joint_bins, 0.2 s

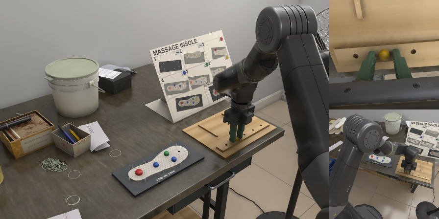R joints 7 58 69 0 54 -25, 645 -141 781, 0 0 -100, 30 -96 0, 29. Torso joints 405. Base. Camera -170 473 1473, 80 -33 -51, -38 -93 0

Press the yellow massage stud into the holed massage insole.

128 128 129 129 126 127 0 128 128 128 128
